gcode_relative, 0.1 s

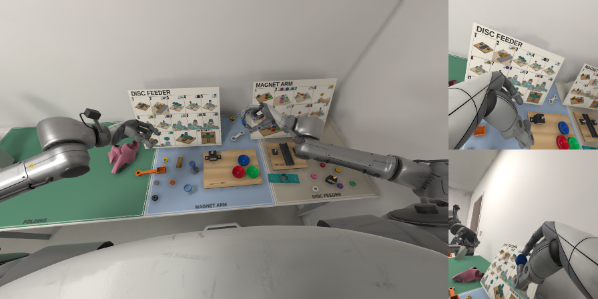R 515 -117 266, 10 84 -53, 64 35 68, 10, tips 17 34 122, 18 70 123, 7 48 68, -11 47 60. L 469 202 265, -9 -81 -57, -93 -13 33, 20, tips 16 -25 122, 17 -76 123, 7 -47 80, -11 -44 71. Base. Head -5 57. Camera 123 -5 693, 54 -5 -84, -9 -100 0

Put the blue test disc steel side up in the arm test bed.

T1 G91 G1 X-5.6 Y8.4 Z3.0 A1.7 B-0.6 C0.6 S0.0
T2 G91 G1 X0.0 Y-11.1 Z2.5 A-1.7 B0.5 C0.1 S20.7
